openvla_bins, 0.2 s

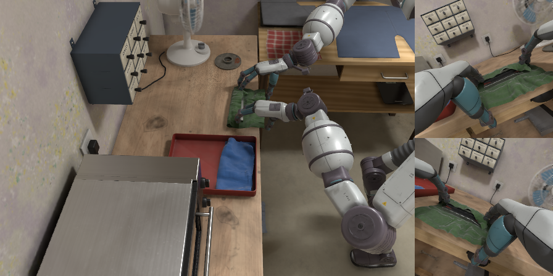R 199 -197 1550, -39 75 54, -92 -30 -25, 105, tips 21 -5 154, 30 120 155, 5 120 155. L 181 -64 1430, -33 42 84, 93 31 21, 105, tips 21 5 154, 30 -121 155, 6 -120 155. Base. Camera 1855, -4 -67 -74

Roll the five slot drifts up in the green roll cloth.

126 129 128 128 124 132 198 128 133 128 128 125 128 128 127 128 125 128 128 128 123 132 198 128 123 128 128 131 128 128 129 128 128 128 128
